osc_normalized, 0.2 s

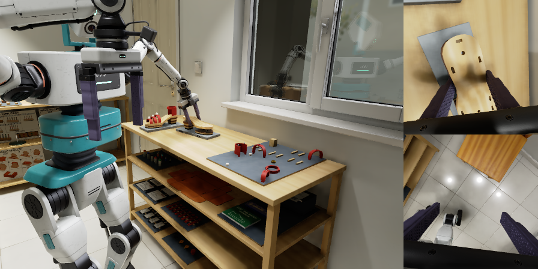R 459 -276 319, 0 0 -100, 0 -100 0, 128. L 141 772 75, 16 32 -93, 46 82 36, 62. Base. Camera 867 -733 472, -39 88 -28, 91 41 1

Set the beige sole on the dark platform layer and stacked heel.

[0.000, 0.000, 0.000, 0.000, 0.000, 0.000, -1.00, -0.001, 0.001, -0.028, 0.000, 0.000, 0.000, 0.19, 0.000, 0.000, 0.000]
